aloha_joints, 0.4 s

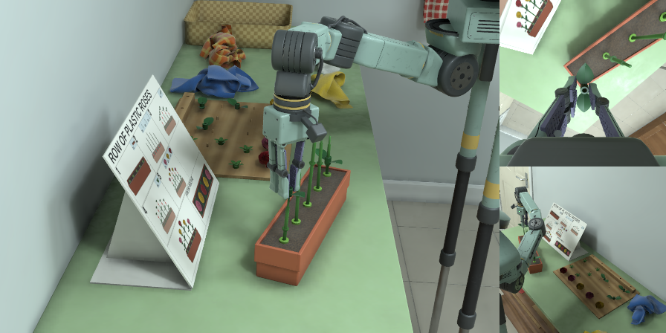R joints -29 108 -89 50 -77 102 -47, 597 538 195, 0 0 -100, -79 -61 0, 20. Torso joints 610. Base. Camera 603 1711 806, 5 -89 -44, -100 -7 3
[-0.508, 1.882, -1.558, 0.880, -1.337, 1.777, -0.818, 0.17, 0.610, 0.000, 0.000, 0.000]

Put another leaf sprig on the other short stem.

[-0.494, 1.859, -1.564, 0.914, -1.344, 1.751, -0.802, 0.12, 0.610, 0.000, 0.000, 0.000]
